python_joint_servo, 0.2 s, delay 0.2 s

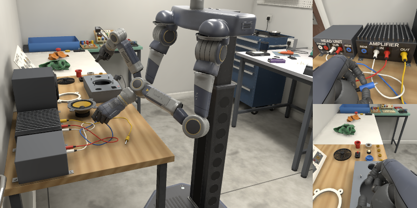R joints -1 27 20 126 -49 -106 69, 396 -429 220, 54 -20 -82, -34 -94 0, 12, tips 18 28 107, 17 66 108, 6 44 74, -10 40 66, -21 39 60. L joints 30 22 -80 104 -20 -74 95, 494 0 61, 36 -42 -84, -86 -49 -12, 1, tips 18 -34 107, 19 -56 108, 6 -45 63, -10 -43 56, -22 -42 51. Torso joints 627. Base. Camera 732 1141 613, -38 -84 -38, -91 40 3
right.servo_j([-0.020, 0.471, 0.343, 2.197, -0.847, -1.850, 1.204])
right.gripper.move(0.012)
right.move_thumb(0.018, 0.028, 0.107)
right.move_index(0.017, 0.066, 0.108)
right.move_middle(0.006, 0.044, 0.074)
right.move_ring(-0.010, 0.040, 0.066)
right.move_little(-0.021, 0.039, 0.060)
left.servo_j([0.518, 0.386, -1.394, 1.819, -0.346, -1.285, 1.660])
left.gripper.move(0.001)
left.move_thumb(0.018, -0.034, 0.107)
left.move_index(0.019, -0.056, 0.108)
left.move_middle(0.006, -0.045, 0.063)
left.move_ring(-0.010, -0.043, 0.056)
left.move_little(-0.022, -0.042, 0.051)
torso.move(0.627)
base.move(0.000, 0.000, 0.000)

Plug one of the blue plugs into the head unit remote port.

right.gripper.move(0.013)
right.move_thumb(0.018, 0.028, 0.106)
right.move_little(-0.021, 0.039, 0.059)
left.servo_j([0.317, 0.464, -1.234, 1.683, -0.460, -1.487, 1.892])
left.gripper.move(0.000)
left.move_thumb(0.018, -0.040, 0.104)
left.move_index(0.020, -0.051, 0.105)
left.move_middle(0.006, -0.045, 0.064)
left.move_little(-0.021, -0.041, 0.051)
